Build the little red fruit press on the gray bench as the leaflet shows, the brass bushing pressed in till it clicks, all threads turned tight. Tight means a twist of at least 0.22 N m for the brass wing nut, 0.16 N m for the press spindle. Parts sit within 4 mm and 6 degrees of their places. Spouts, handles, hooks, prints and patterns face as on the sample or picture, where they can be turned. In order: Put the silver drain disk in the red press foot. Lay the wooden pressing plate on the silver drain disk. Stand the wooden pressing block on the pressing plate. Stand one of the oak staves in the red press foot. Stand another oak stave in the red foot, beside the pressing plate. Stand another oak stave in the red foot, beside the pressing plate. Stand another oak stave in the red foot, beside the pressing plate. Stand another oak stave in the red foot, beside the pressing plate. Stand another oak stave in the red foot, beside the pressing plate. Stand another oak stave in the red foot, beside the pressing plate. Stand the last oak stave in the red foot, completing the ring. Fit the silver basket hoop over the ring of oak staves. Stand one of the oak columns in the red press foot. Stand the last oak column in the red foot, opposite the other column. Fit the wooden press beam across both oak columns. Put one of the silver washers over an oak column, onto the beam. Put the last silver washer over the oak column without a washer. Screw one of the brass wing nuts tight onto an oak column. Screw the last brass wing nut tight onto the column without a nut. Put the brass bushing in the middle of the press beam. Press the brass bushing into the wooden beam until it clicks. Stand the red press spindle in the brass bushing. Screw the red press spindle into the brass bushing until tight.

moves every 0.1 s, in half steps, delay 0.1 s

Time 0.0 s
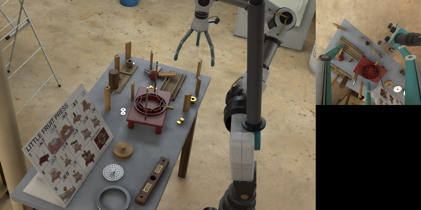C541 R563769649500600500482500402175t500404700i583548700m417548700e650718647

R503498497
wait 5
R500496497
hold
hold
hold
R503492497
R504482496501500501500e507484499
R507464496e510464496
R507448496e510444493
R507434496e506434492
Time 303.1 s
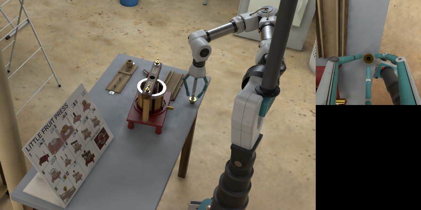C541 R570836653500600500576500435041t500473700i524514699m476513700e647738688

Rt500505500i496497500m505498500
Rt500505500i496498500m505498500
Rt500505500i496498500m504497500
Rt500500499i499500500m504497500
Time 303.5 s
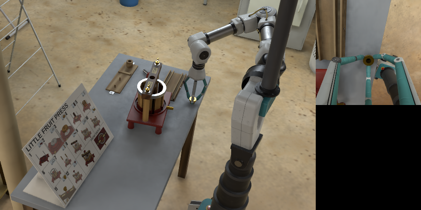C541 R569838653500600500576500435032t500478700i520512700m481511700e646738688

Rt500506498i492495497m508495497
Rt500513496i484490494m516491494
Rt500520494i477486491m523487491
hold
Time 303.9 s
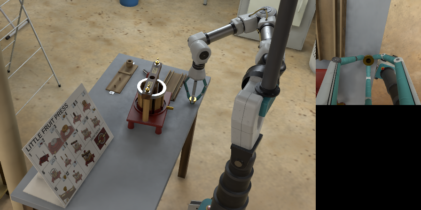C541 R570838653500600500576500435029t500479699i519511699m482511699e646738688

R502498496t500517494
hold
hold
R500498497
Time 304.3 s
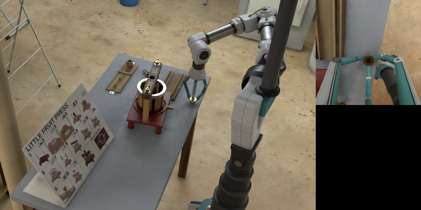C541 R570838653500600500576500435029t500480698i519511699m483511699e646738688

hold
hold
R500500497
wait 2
R500484497
R499466496
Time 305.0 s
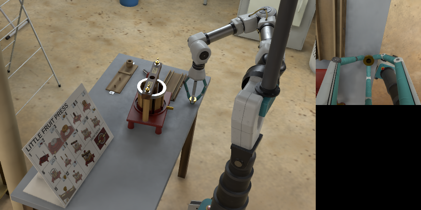C541 R569838653500600500576500435029t500480698i519511699m483511699e646738688

R492438494
R484414488
R465388480e476460498
R447372469
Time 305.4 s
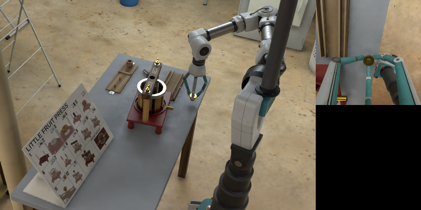C541 R568828652500600500576500435029t500480698i519511699m483511699e646735688

R428362463
R417362457500502500500
R409368451
R403372448e396426479
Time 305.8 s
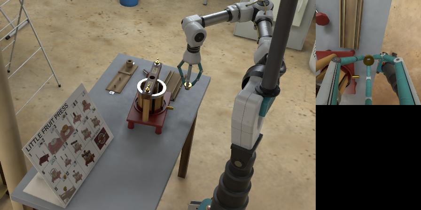C541 R556806646500600500576500435029t500480698i519511699m483511699e631724687

R395378445
R391384443
R388394440500502500500
R385404440t500516496i477487491m522486491
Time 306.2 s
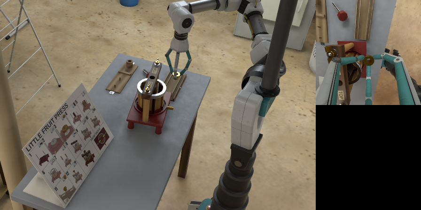C541 R538787638500600500575500434029t500480698i519511699m483511699e612712682

R392424442
R403446448e413464452
R425478460
R446502471
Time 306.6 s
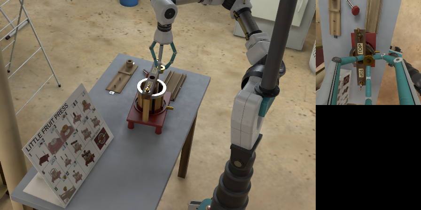C541 R521775629501600500575499434029t500480699i519511699m482510699e595705674

R471522483
R486530491
R497524497
R500512497
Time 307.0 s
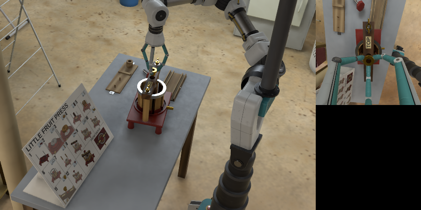C541 R515778627500600500575500434029t500480699i519511699m482510699e591706672

hold
hold
Ri478486491m523487490
hold
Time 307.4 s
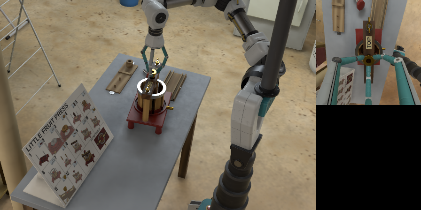C541 R515779627500600500575500434029t500480699i519511699m482510699e591707672

R502498496
hold
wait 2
R501498499499500501500
R503500503486500502500
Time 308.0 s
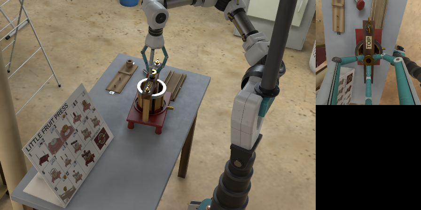C541 R515780627500600500575500434029t500479699i519510699m483511699e591707673

R504502510470500506500
R506504516459500508500
R506504519457500510500
R505506512469500507500
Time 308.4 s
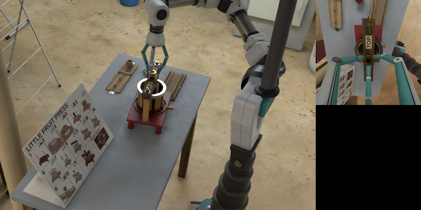C541 R515780628497599484575492434029t500479699i520510699m483510699e599715679

R503508503
R500506500
R500504500500500500500
R500500494514500498500
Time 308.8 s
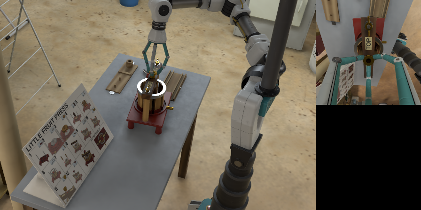C541 R516782629494596473575487436029t500479699i519510699m483511699e602718681

R499500487530500494500
R497500479541500492500
R497502476543500490500
R498504480534502493500
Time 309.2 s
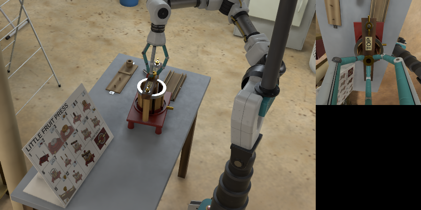C541 R515782628498599488575494434029t500479699i519511699m483510699e594712676

R499506487
R500508494e492490491
R503512497t500516495i479487492m521487492
R501510499t500508498i490494497m510494497
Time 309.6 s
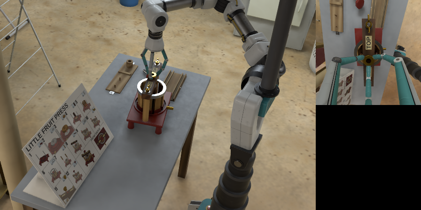C541 R515784627500600500574500433029t500479699i519511699m483510699e591709673

R502506496t500499500i500500501m500500501
R500504497i501501500m499501500
Rt500499500i501501500m499501500
R500498497t500499500i502501500m498501500
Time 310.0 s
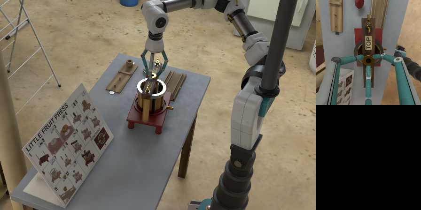C541 R515785627500600500574500433032t500477699i520511699m482511699e591709673

Rt500497500i503502500m497502500
Rt500495500i505503501m494503501
Ri505503501m494503501
Rm494503501
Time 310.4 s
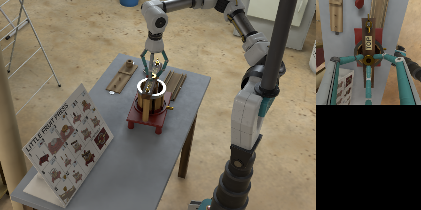C541 R515785627500600500574500433040t500473699i524513699m478513699e591709673

Ri500501500m495502501
Rt500505500i495498500m503498500
R500502497
Rt500499500i500499500m500499500
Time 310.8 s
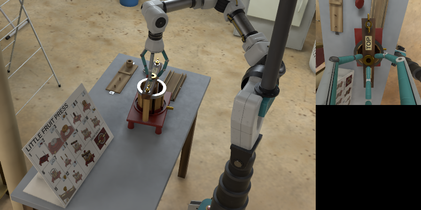C541 R515785627500600500574500433040t500475699i523514700m476514699e591709673

R501504499i502501500m498501500
R501504499t500496500
Rm497501501
Rm497501501
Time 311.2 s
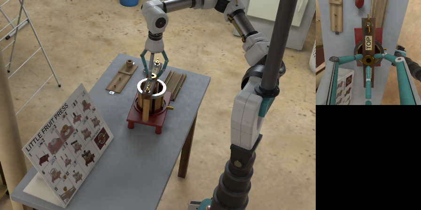C541 R515785627500600500574500433043t500472699i524514700m477513699e591709673

hold
Rm497502502
Rm496502502
Rt500501500i499499500m498501502
R500500497m498501501
R500494497t500502500i498499500m500500501
R502486496t500507500i493496500m505497501
R503478494t500512500i489494500m510494500
R503476494t500511500m510494500
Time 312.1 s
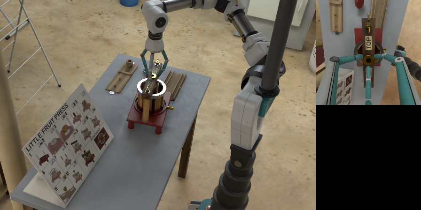C541 R515784627500600500574500433034t500477699i520512700m479512700e591708673

R502482496t500502498i494496497m505497497
Rt500508496i486491493m513492494
Rt500510495i484489492m515491493
R500500497i485491494m514493495
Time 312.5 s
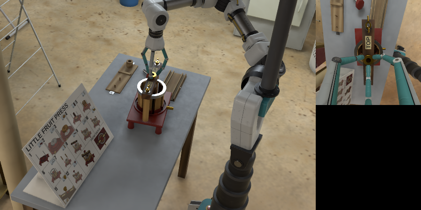C541 R515782627500600500574500433030t500478699i518511699m481510699e591707673

Ri486492495
R502506496
R503508497i486491495m514493495
R503512497
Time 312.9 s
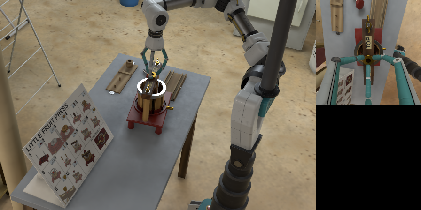C541 R515782627500600500574500433028t500479698i517511699m483510699e591708673

R501514499t500511497i486488494
R501518499t500513496i484487493m514493495
R500522500t500515496i482486492m516492495
R500526500i481485492m517492495
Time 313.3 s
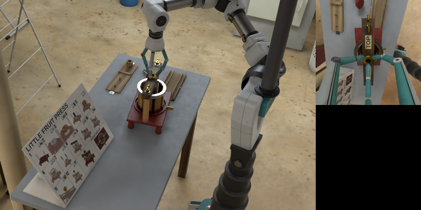C541 R515783626499600500574500433027t500479698i517511699m484509697e591708673

R501530501i480488492m518490494
hold
hold
hold
